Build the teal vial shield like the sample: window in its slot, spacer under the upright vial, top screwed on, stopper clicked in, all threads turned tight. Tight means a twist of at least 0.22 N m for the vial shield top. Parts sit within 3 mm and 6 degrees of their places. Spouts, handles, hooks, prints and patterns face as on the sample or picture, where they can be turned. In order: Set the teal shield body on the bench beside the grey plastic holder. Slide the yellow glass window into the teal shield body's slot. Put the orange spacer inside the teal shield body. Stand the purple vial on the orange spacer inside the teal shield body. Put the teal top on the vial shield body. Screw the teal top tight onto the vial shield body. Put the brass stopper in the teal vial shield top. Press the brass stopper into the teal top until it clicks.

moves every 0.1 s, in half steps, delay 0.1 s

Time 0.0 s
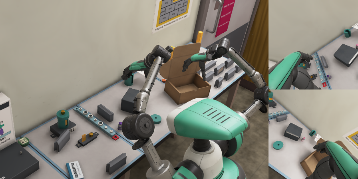C536 R600740625500600500419500559096t515488623i521606624m504606625r487607622l472604602e684743593 L527729582500600500580500440096t515512623i521394624m504394625r487393622l472396602e526720494

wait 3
Re503496500 L500502500e497494497
Le496490495
R500500500e508492501 Le495486494
Re508492504 Le495486494
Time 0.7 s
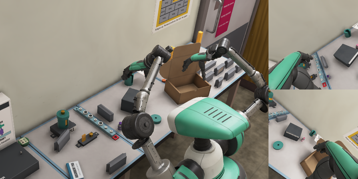C536 R600740625500600501419500559096t515488623i521606624m504606625r487607622l472604602e685742593 L526729582500600500580500440096t515512623i521394624m504394625r487393622l472396602e525719493

Re510490502 Le495484491
R499502498e511486501 Le495480491
Re511484501 L500502500e495478491
Re513482500 Le495476488
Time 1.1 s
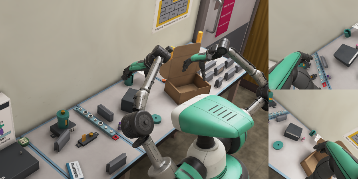C536 R600740625501600500419500559096t515488623i521606624m504606625r487607622l472604602e687740594 L526729582500600500580500440096t515512623i521394624m504394625r487393622l472396602e524715492

Re513480500 L499502498e495474488
Re514478498 Le495472488
Re516474497 Le495470488
Re516470494 Le495468488
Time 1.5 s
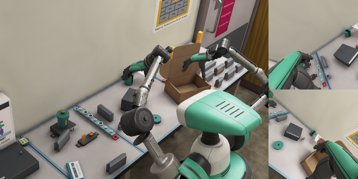C536 R600740625501600500419500559096t515488623i521606624m504606625r487607622l472604602e690736594 L526729582500600500580500440096t515512623i521394624m504394625r487393622l472396602e524710490

Re518466493 Le498466488
Re518464490 L502502499e498466488
Re518462490 Le497466490
Re517458489 Le498466491
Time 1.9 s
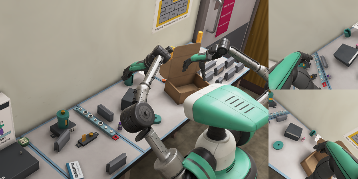C536 R600741625501600500419500559096t515488623i521606624m504606625r487607622l472604602e694728592 L527729582500600500580500440096t515512623i521394624m504394625r487393622l472396602e523701487

Re517458489 Le499464490
R500500497e515458490 Le498466491
Re515454490 Le499466493
Re514452488 L502500499e499464493
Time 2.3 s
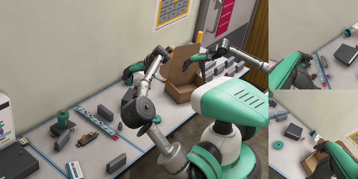C536 R600741625501600500419500559096t515488623i521606624m504606625r487607622l472604602e696721590 L526729582500600500580500440096t515512623i521394624m504394625r487393622l472396602e523696486

Re512452490 Le499464493
Re511452491 Le500466494
Re509454492 Le500466494
Re509456495 Le499468496
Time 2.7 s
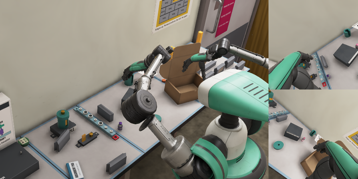C536 R600741625501600500419500559096t515488623i521606624m504606625r487607622l472604602e699709588 L526729582500600500580500441096t515512623i521394624m504394625r487393622l472396602e523687485

R499498498e507454496 Le499466496
Re507452496 L502500499e500466497
Re506454498 L502500499e500468497
Re506456498 L500498497499502498500e499468498
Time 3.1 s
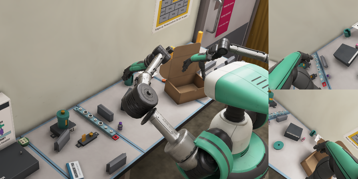C536 R600741625501600501419500559096t515488623i521606624m504606625r487607622l472604602e701700588 L527729582500600500580500441096t515512623i521394624m504394625r487393622l472396602e523680484

R500498500e504456499 Le499468498
Re503456500 L500498500502500499500e500468500
Re503458500 Le498470501
Re501458502 Le500470503
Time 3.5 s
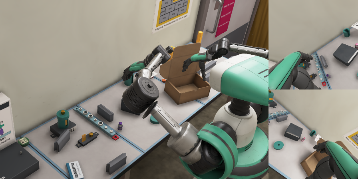C536 R600740625501600501419500559096t515488623i521606624m504606625r487607622l472604602e701693588 L527729582501600500580499440096t515512623i521394624m504394625r487393622l472396602e523676484

Re501460502 Le500470503
Re500464503 Le500474503
R500498500e500470503 Le498478504
Re500474503 L502500499e498482504
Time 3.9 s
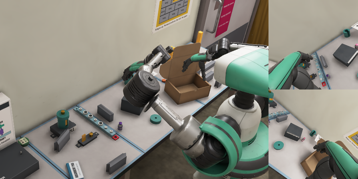C536 R600740625501600501420500559096t515488623i521606624m504606625r487607622l472604602e701684589 L526729582501600500580500440096t515512623i521394624m504394625r487393622l472396602e523669485

R499498498498498501500e501478502 L502498499e500484503
Re501484502 Le500486503
R500498500500500500500
R500496500e500488500 L500496500e498490501
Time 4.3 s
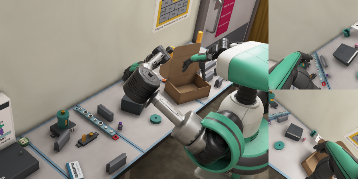C536 R600741625501600500419501559096t515488623i521606624m504606625r487607622l472604602e701681589 L527729582501600500580500440096t515512623i521394624m504394625r487393622l472396602e523667485

hold
hold
hold
hold
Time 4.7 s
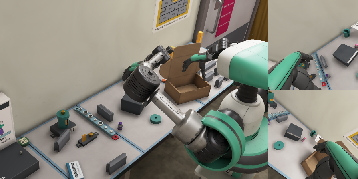C536 R600740625501600500419500559096t515488623i521606624m504606625r487607622l472604602e701679589 L527729582501600500580500440096t515512623i521394624m504394625r487393622l472396602e523665486

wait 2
B500500502
B502500509
B506500521
B510501536
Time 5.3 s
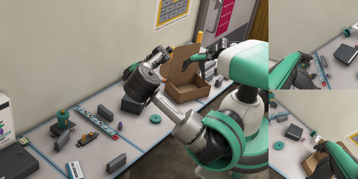C536 R599740625501600500419500558096t515488623i521606624m504606625r487607622l472604602e700679590 L526729581501600500581500441096t515512623i521394624m504394625r487393622l472396602e523665485

B514502549
B516502561
B519502569
B520503576
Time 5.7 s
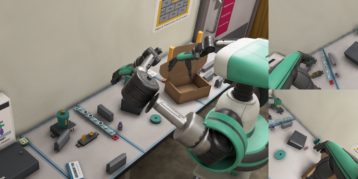C536 R578740624500600500412500548096t515488623i521606624m504606625r487607622l472604602e683679602 L511729572500600500588500452096t515512623i521394624m504394625r487393622l472396602e521665476

B521503579
B521503581
B521503579
B520503575
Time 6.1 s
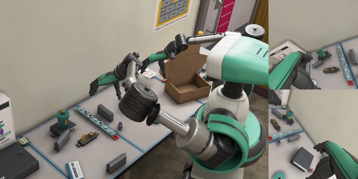C536 R543740617501600501404500527096t515488623i521606624m504606625r487607622l472604602e650679618 L490729551500600501596500472096t515512623i521394624m504394625r487393622l472396602e520665459

B518502568
B516502558
B513501546
B509501533
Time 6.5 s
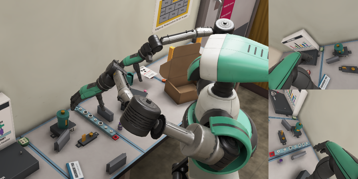C536 R514740603501600501400501508096t515488623i521606624m504606625r487607622l472604602e619679626 L474729528501600501600500491096t515512623i521394624m504394625r487393622l472396602e522665444

B505500520
hold
hold
hold
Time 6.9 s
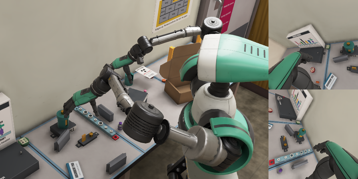C536 R505740598501600501400501501096t515488623i521606624m504606625r487607622l472604602e608679627 L470729520500600501600500498096t515512623i521394624m504394625r487393622l472396602e524665439

hold
hold
hold
hold
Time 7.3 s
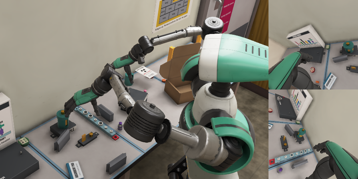C536 R506740598500600501400500501096t515488623i521606624m504606625r487607622l472604602e609679627 L471729520500600501600500498096t515512623i521394624m504394625r487393622l472396602e524665440

Ri501500500r500494501l500499500
Ri502500500m501500500r500467498l502482507
Rm502500500r502438474l505451500
Ri502500500m502500500r502444453l507437475
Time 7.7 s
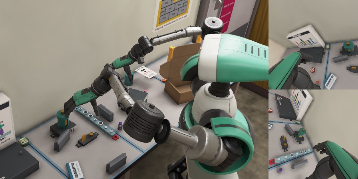C536 R506740598500600501400500501096t515488623i522605624m504606625r487596623l472600604e609679627 L471729520500600501600500498096t515512623i521394624m504394625r487393622l472396602e524665440

Rr503468451l505455455
Rl503483458
Rr500499490l500499479
Rl501500496
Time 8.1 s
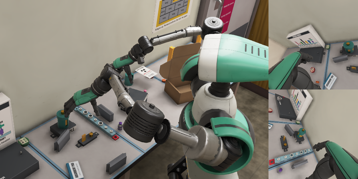C536 R506740598500600501400500501096t515488623i524605624m506606625r490540572l478538567e609679627 L471729520500600501600500498096t515512623i521394624m504394625r487393622l472396602e524665440

R502502509503500500500t500505501i500492501m500495500r500501496l501501497
R505510522506500500500t500510501i500486501m500489500
R509520545510500499500t500511501i500486501m500488500l500501498
R513532565514500498500t500512500i500496500m500488500
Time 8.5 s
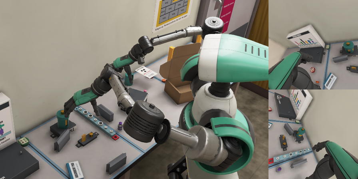C536 R506741600500600503400500501092t515493624i524597626m506601625r490540567l479539560e609679627 L471729520500600501600500498096t515512623i521394624m504394625r487393622l472396602e524665440

R517538582520502499500t500505500i500497500m500495500
R518542590521502500500i500501500m501500500
R520544595523502499500t500507501i500495500m500497500r500500499l500500499
R520546598523500499500t500502500i500499500m500498500r501500500l501500500
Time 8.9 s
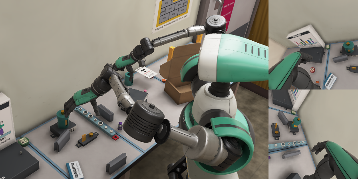C536 R509748616501599515400500502074t515502624i524591626m506592625r490540566l479539560e612675625 L471729520500600501600500498096t515512623i521394624m504394625r487393622l472396602e524665440

R520548601526500499500t500505500
R520548601526500499500t500498500i500501500
R520548601526502499500
R520548601524502501500t500498500r499500500
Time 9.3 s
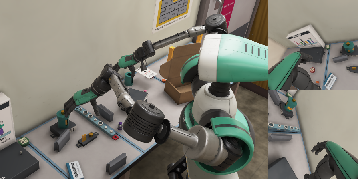C536 R513758637502595531400501502068t515506625i524589626m506590625r491540566l479539559e612674625 L471729520500600501600500498096t515512623i521394624m504394625r487393622l472396602e524665440

R521548600524500501500
R521548600526500499500
R519546597524500498500
R518544592523502499500
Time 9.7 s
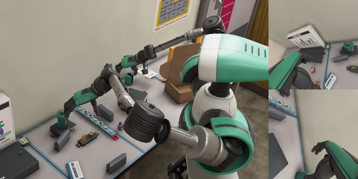C536 R517767658502588547400501503070t515504625i524590626m506590625r490540566l479539560e610678626 L471729520500600501600500498096t515512623i521394624m504394625r487393622l472396602e524665440

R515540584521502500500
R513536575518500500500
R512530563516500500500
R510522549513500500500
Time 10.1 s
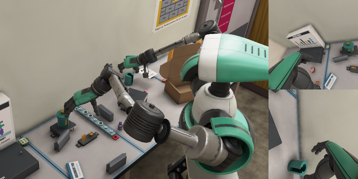C536 R520776676503581559400501504070t515504625i524590626m506590625r490540566l479539560e608685628 L471729520500600501600500498096t515512623i521394624m504394625r487393622l472396602e524665440

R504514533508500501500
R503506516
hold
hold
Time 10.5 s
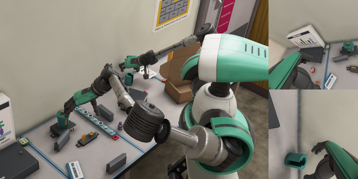C536 R522779684503577564400501504070t515504625i524590626m506590625r490540566l479539560e606689629 L471729520500600501600500498096t515512623i521394624m504394625r487393622l472396602e524665440

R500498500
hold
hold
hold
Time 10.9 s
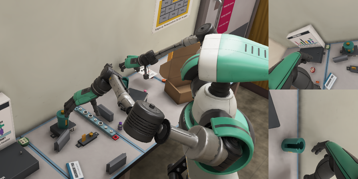C536 R522779684503577564400501504070t515504625i524590626m506590625r490540566l479539560e606689629 L471729520500600501600500498096t515512623i521394624m504394625r487393622l472396602e524665440

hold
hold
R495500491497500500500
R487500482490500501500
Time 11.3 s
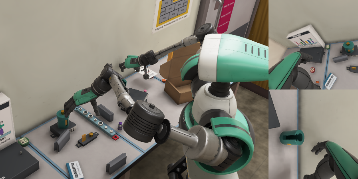C536 R522779684503577564400501504070t515504625i524590626m506590625r490540566l479539560e606689629 L471729520500600501600500498096t515512623i521394624m504394625r487393622l472396602e524665440

R477500467482500500500
R471498456476500499500
R467498452474500501500e481494503
R470500455474500501500
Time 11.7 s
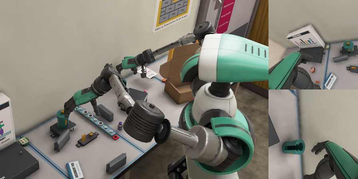C536 R517780677503585553400501504070t515504625i524590626m506590625r490540566l479539560e603687630 L471729520500600501600500498096t515512623i521394624m504394625r487393622l472396602e524665440

R475500464478500502500
R484502474484500500500
R491500486
R497500497497500500500
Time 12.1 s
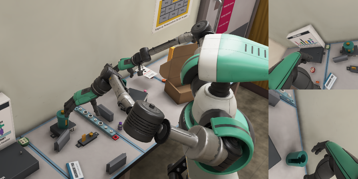C536 R512780670503591541400501503070t515504625i524590626m506590625r490540566l479539560e600686630 L471729520500600501600500498096t515512623i521394624m504394625r487393622l472396602e524665440

R500500500
hold
hold
R498498494
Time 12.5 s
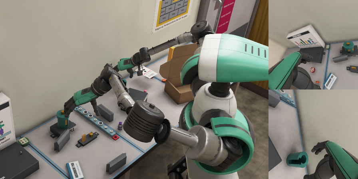C536 R512780669503591541400501503070t515504625i524590626m506590625r490540566l479539560e600686630 L471729520500600501600500498096t515512623i521394624m504394625r487393622l472396602e524665440

R495498488
R494500484
R494500484498500501500
R497500490
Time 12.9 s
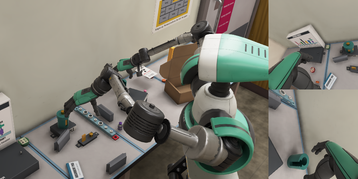C536 R511780667503591541400501503070t515504625i524590626m506590625r490540566l479539560e600686630 L471729520500600501600500498096t515512623i521394624m504394625r487393622l472396602e524665440

hold
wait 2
R502512499
R502524499
R500536500
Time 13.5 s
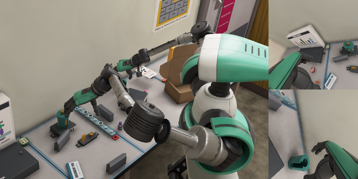C536 R511781666502591541400501503070t515504625i524590626m506590625r490540566l479539560e600687630 L471729520500600501600500498096t515512623i521394624m504394625r487393622l472396602e524665440

R500540500
R500540500
R499536498t500502500i500498500m500497500
R500530500t500504500i500496500m500495500
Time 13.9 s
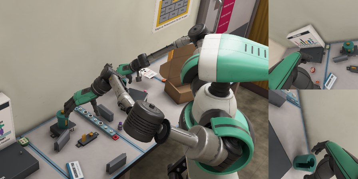C536 R511789666502591540400501503070t515504625i524590626m506590625r490540566l479539560e598691631 L471729520500600501600500498096t515512623i521394624m504394625r487393622l472396602e524665440

R502526499502498499500t500504500m500495500
R502514499t500504500i500496500m500495500
R499504498500500500500t500504500i500496500m500495500
Rt500504500i500496500m500495500
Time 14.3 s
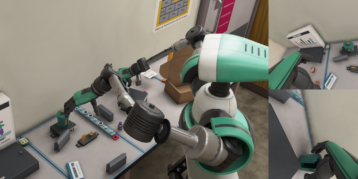C536 R511794666502591541400501502062t515508625i524585626m506584625r490540566l479539560e596694631 L471729520500600501600500498096t515512623i521394624m504394625r487393622l472396602e524665440

Rt500504500i500496500m500495500
Rt500504500i500495500m500495500
Rt500504500i500495500m500495500
Rt500504500i500495500m500495500
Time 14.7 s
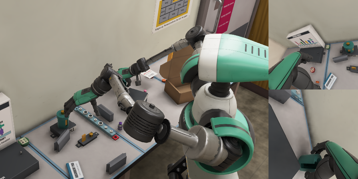C536 R511794666502591541400501503050t515513625i524579626m506577625r490540566l479539560e596694631 L471729520500600501600500498096t515512623i521394624m504394625r487393622l472396602e524665440

Rt500499500i500494500m500499500
Ri500494500
Rt500509499i499496499m500495499
Rt502528494i498488497m500487496r500500497l500500498
R503494500t503543487i498480495m499480493
R501486502t504545485i498477494m499478492r500500497l501500497
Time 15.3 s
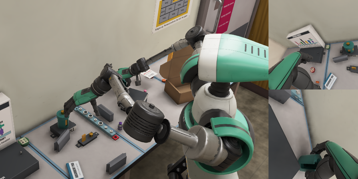C536 R511794666502591541400501503045t515515624i524575625m506575625r490540565l479539559e596694631 L471729520500600501600500498096t515512623i521394624m504394625r487393622l472396602e524665440

R498472494t504545484i498475493m499476491r500500497l501500497
R491458484501502502500r500500497
R485448466501504502500r500500497l500500498
R481440453501506502500r500500497l500500498
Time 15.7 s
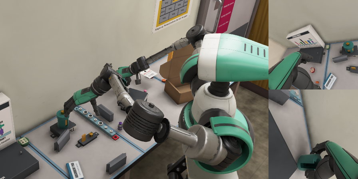C536 R511791666503591541400501503043t517516625i525574625m505574625r490540562l479539556e597692631 L470729521500600500600500498096t515512623i521394624m504394625r487393622l472396602e524665440

R478440446500508500500
R476444447500508500500t502545483m500477491r500501497l500501498
R478452446500508500500
R478454443500508500500
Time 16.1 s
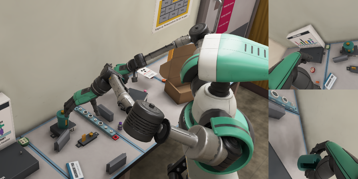C536 R507781656505591540400501508043t517516625i525574625m505574625r490540559l479540553e599690630 L471729521500600501600500498096t515512623i521394624m504394625r487393622l472396602e524665440

R480458436500508500500r500501499l500501498
R485468423500508500500
R492478416501510502500
R494486411501512502500t501545483r500501499
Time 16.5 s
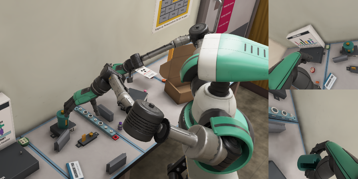C536 R503775644507591540401501514043t517516625i525574625m506574626r490541557l478541551e598690631 L471729521500600500600500498096t515512623i521394624m504394625r487393622l472396602e524665440

R494490411500512500500
R495492410500512500500
R495492410502512499500r499501499l500501500
R495492410500512500500
